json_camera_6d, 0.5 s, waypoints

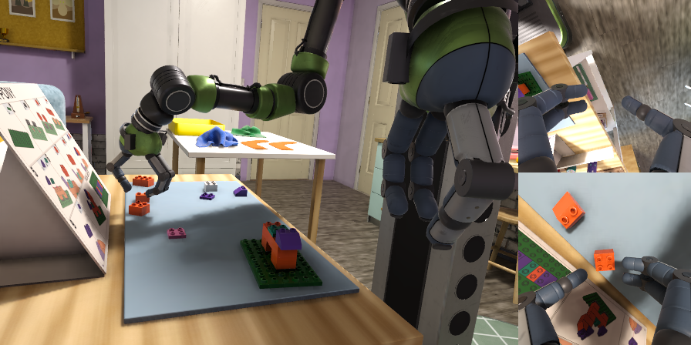R -256 46 783, -8 98 21, 96 13 -24, 43, tips 0 -31 129, 12 29 130, -12 29 130. L 118 42 262, -8 98 20, -10 19 -98, 43, tips 0 31 129, 12 -30 131, -12 -30 130. Base. Camera 278, 7 -98 -21
{"right": {"position": [-0.256, 0.046, 0.783], "rotation": [0.263, -0.180, 0.948, 0.962, 0.127, -0.243], "gripper": 0.043, "thumb": [0.000, -0.031, 0.129], "index": [0.012, 0.029, 0.130], "middle": [-0.012, 0.029, 0.130]}, "left": {"position": [0.118, 0.042, 0.262], "rotation": [0.992, 0.095, -0.085, -0.102, 0.191, -0.976], "gripper": 0.043, "thumb": [0.000, 0.031, 0.129], "index": [0.012, -0.030, 0.131], "middle": [-0.012, -0.030, 0.130]}, "base": [0.000, 0.000, 0.000]}

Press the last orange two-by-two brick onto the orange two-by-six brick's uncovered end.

{"right": {"position": [-0.259, 0.081, 0.790], "rotation": [0.265, -0.182, 0.947, 0.962, 0.125, -0.245], "gripper": 0.031, "thumb": [0.000, -0.024, 0.129], "index": [0.012, 0.022, 0.130], "middle": [-0.012, 0.022, 0.130]}, "left": {"position": [0.118, 0.042, 0.262], "rotation": [0.992, 0.095, -0.085, -0.102, 0.191, -0.976], "gripper": 0.043, "thumb": [0.000, 0.031, 0.129], "index": [0.012, -0.030, 0.131], "middle": [-0.012, -0.030, 0.130]}, "base": [0.000, 0.000, 0.000]}
